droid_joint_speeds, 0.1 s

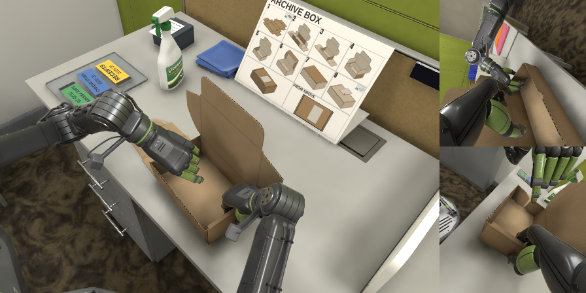R joints 72 25 -59 69 96 -84 -54, 542 -80 27, 0 0 -100, -6 100 0, 4, tips 16 40 121, 20 58 123, 5 59 123, -12 59 121, -28 62 109. L joints 64 26 -44 116 56 -89 -18, 488 49 128, 49 13 -86, -24 97 0, 49, tips 15 -3 125, 15 -89 124, 6 -44 74, -10 -40 66, -21 -39 60. Torso joints 230. Base. Camera 273 -398 781, 37 54 -76, 83 -56 1

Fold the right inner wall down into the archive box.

[0.00, 0.00, 0.00, 0.00, 0.00, 0.00, 0.00, 1.00, 0.000, 0.000, 0.000, 0.000, 0.000, 0.000, 0.000, 0.000, 0.000, 0.000, 0.000, 0.000, 0.000, 0.000, 0.000, 0.00, 0.00, 0.00, 0.00, 0.00, 0.00, 0.00, 0.61, 0.000, -0.042, -0.075, 0.000, -0.002, 0.017, 0.000, 0.000, 0.000, 0.000, 0.000, 0.000, 0.000, 0.000, 0.000, 0.000, 0.000, 0.000, 0.00]
